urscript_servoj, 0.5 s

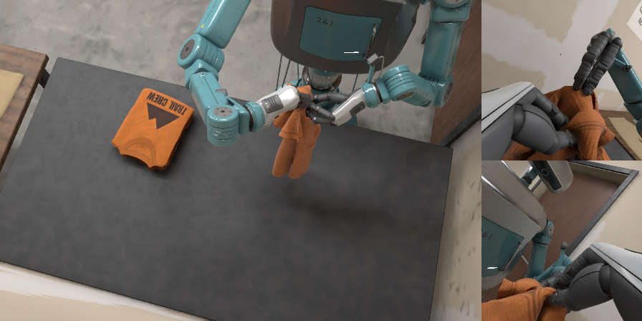R joints 72 22 -39 74 130 -102 -56, 401 -72 471, -37 44 -82, -44 70 57, 0, tips 13 38 126, 21 51 126, 3 52 126. L joints 26 13 -28 133 45 -71 72, 372 -46 408, -16 -91 -38, -98 18 0, 0, tips 16 -35 125, 22 -49 125, 4 -49 126. Torso joints 439. Base. Camera 901 -85 1528, -30 -8 -95, -21 98 -2
servoj([1.2486, 0.3757, -0.6754, 1.2940, 2.2703, -1.7843, -0.9782]) # right
rq_move(255) # right
set_thumb([0.013, 0.038, 0.126]) # right
set_index([0.021, 0.051, 0.126]) # right
set_middle([0.003, 0.052, 0.126]) # right
servoj([0.4607, 0.2294, -0.4916, 2.3260, 0.7827, -1.2317, 1.2577]) # left
rq_move(255) # left
set_thumb([0.016, -0.035, 0.125]) # left
set_index([0.022, -0.049, 0.125]) # left
set_middle([0.004, -0.049, 0.126]) # left
set_torso([0.439])
set_base([0.000, 0.000, 0.0000])

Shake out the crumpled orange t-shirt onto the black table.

servoj([1.2506, 0.3753, -0.6748, 1.2935, 2.2710, -1.7847, -0.9766]) # right
rq_move(108) # right
set_thumb([0.015, 0.011, 0.125]) # right
set_index([0.021, 0.081, 0.125]) # right
set_middle([0.004, 0.081, 0.125]) # right
set_thumb([0.021, -0.076, 0.104]) # left
set_index([0.017, -0.023, 0.111]) # left
set_middle([0.005, -0.035, 0.117]) # left
